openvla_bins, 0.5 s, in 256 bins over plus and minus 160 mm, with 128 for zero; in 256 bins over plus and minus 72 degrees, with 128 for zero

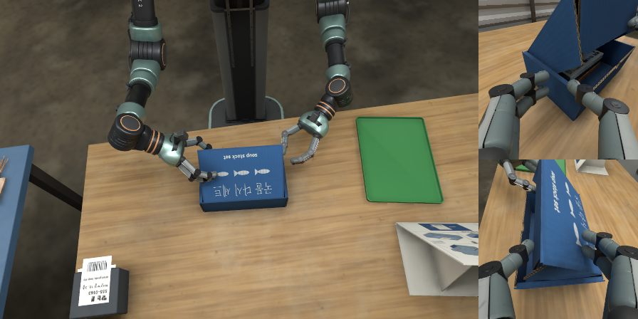R -77 10 865, 84 32 44, -1 82 -58, 64, tips 0 -41 146, 12 39 147, -12 39 147. L 148 -13 927, -62 78 1, -74 -59 33, 24, tips 0 21 145, 12 -20 147, -12 -20 147. Base. Camera 922, -5 -44 -90

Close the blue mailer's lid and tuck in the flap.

129 128 149 110 128 129 104 128 133 127 128 123 127 128 124 128 128 128 128 128 128 128 49 128 128 128 128 128 128 128 128 128 128 128 128
